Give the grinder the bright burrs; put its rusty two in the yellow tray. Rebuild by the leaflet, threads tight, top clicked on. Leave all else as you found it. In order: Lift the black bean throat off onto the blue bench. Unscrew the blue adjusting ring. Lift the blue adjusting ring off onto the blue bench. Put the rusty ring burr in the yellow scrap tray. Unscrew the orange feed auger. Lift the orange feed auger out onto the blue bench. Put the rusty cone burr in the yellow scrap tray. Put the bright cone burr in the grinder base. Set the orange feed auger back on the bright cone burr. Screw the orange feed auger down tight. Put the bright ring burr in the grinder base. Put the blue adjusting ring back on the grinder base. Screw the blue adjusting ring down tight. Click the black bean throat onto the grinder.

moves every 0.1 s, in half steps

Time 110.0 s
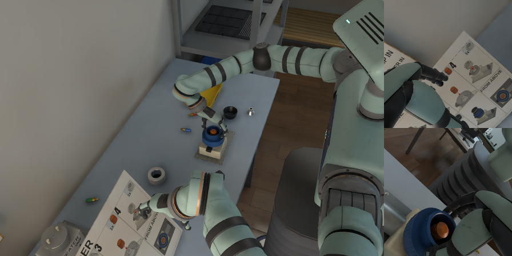C546 R509723457500600500587500451055t512505604i520572606m505572606e553669492 L478672344500600500593500463081t513510603i518411604m503410605e535624269

R503498500500578500500t500495500i500506500m500506500
R502498503500594500500t501492500i500508500m500508500
R504498505500596500500i500505500m500506500
R504498502500598500500t501498500
R503498500498598501500
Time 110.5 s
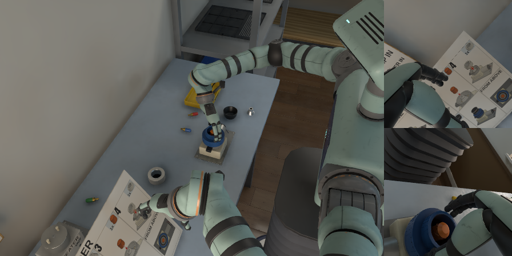C546 R509723458501600501527500404070t512497604i520579606m505580606e567673503 L478672344500600500593500463081t513510603i518411604m503410605e535624269

R503498500498598501500
R501498502500598500500t500501500
R501498502500598500500
R503498500500598503500e557498520
R504496499500596503500
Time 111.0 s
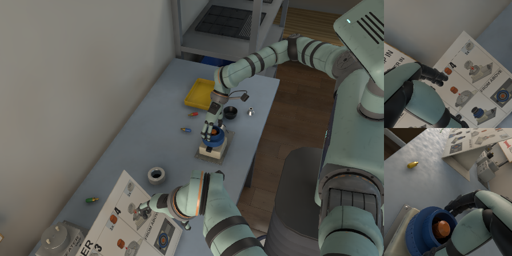C546 R509723458501600501439501421068t513499605i520579606m505580606e585673512 L478672344500600500593500463081t513510603i518411604m503410605e535623269

R504496499500596503500e530512503
R502498499500598503500
R500496500500598503500t500502500i500499500m500498500
R500496500501598502500t500505500i500496500m500496500
R502496499501598502500m500496500
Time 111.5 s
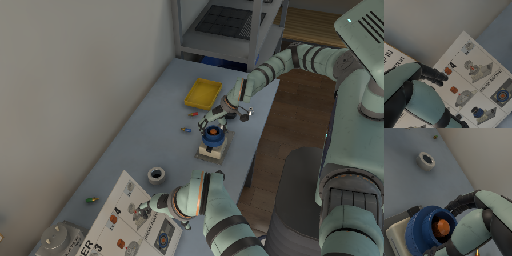C546 R509723458502600499400502509063t513502605i520577606m505577606e587680509 L478672344500600500593500464081t513510603i518411604m503410605e535623269

R502496499501600502500t500504500i500496500m500495500
R500494500503592500500t500504500i500497500m500495500
R500494500504556502500t500504500i500496500m500495500
R502494499504520502500t500504500m500495500
R503496500t500504500i500496500m500500499
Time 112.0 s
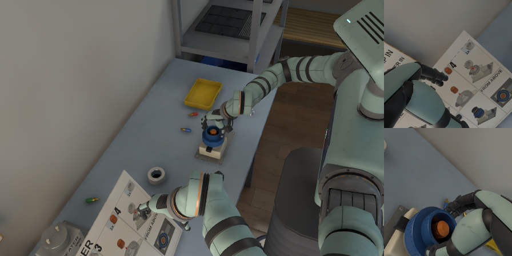C546 R509723458500600500419501559053t513507605i520572606m506572606e577689500 L478672344500600500593500463081t513510603i518411604m503410605e535623269

Rt500504500i500501500
Rt500505500i499499500m500497499
Rt500514499i499494500m500491499
R503498500500492500500t501523496i499488499m500487498
R503498500498458501500t501524496i499488499m500487498
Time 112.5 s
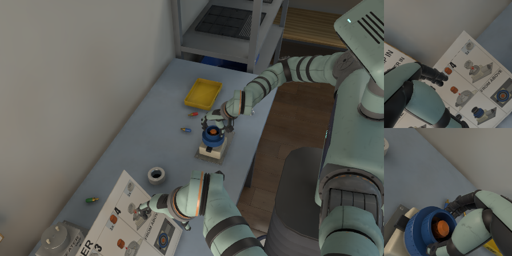C546 R509723458500600500418500557050t513509605i520571606m505571605e578689500 L478672344500600500593500463081t513510603i518411604m503410605e535623269

R503498500497422500500t501525495i499487498m500486497
R503496500500406500500
R503496500498404501500i499487499
R503498500498402501500
R503496500498402501500
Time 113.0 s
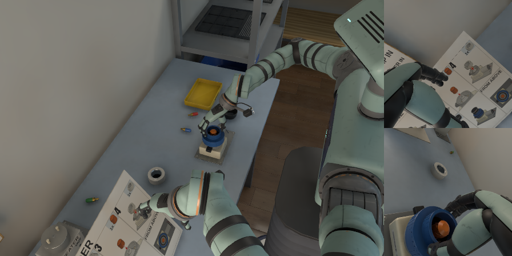C546 R509723458501600501405501467049t512510604i521571605m505571605e588677511 L478672344500600500593500463081t513510603i518411604m503410605e535623269

R503496500497402500500
R503496500497404500500e480480503
R503496500498404501500
R502496499498404501500
R502496499497404500500
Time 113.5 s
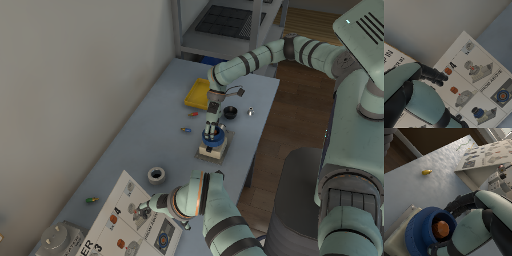C546 R509723458500600500469500405049t512510604i521571605m505571605e581672511 L478672344500600500593500463081t513510603i518411604m503410605e535624269

R503496498499402498500t504525496m500486498
R503496498500402500500
R503496498500402500500
R504496499501404502500
R504496499501404502500
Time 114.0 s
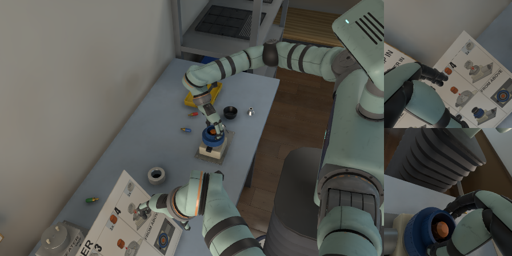C546 R509723458500600499550499413049t513508605i520570606m505570605e563671501 L477672344500600500593500464081t513510603i518411604m503410605e535624269

R504496499502402499500
R504496499502410499500t502521497i499492499m500491498
R503496500503446500500t500507500i500498500m500497500
R506496501503482500500t499500500i500501500m500501500
Rt499499500i500501500m500502500
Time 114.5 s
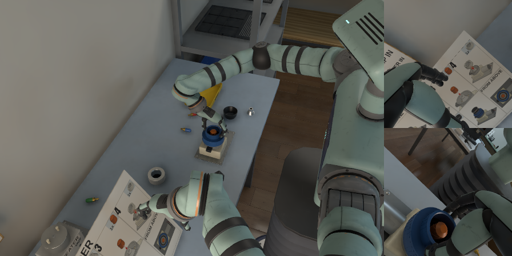C546 R509722457500600499591500458052t514506605i521570606m505570606e552668492 L478672344500600500593500463081t513510603i518411604m503410605e535624269

R504498502500508500500t499499500i500502500m500502500
R503498500500542500500t499499500i500503500m500503500
R503498500502578499500t500495500i500506500m500506500
R504498502500594500500t500492500i500508500m500508500
R504498502500598500500i500506500
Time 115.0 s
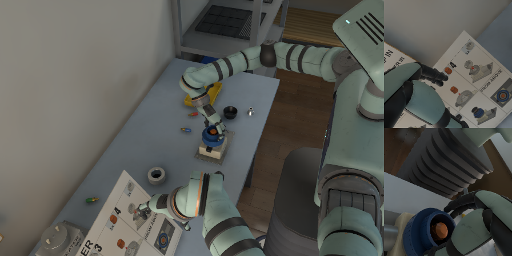C546 R509722457500600500552500415067t513499605i521578606m505578606e560670499 L478672344500600500593500463081t513510603i518411604m503410605e535624269

R502498503500598500500t500498500
R502498503498598501500
R503498500498598501500
R503498500498598501500
R503498500498598501500
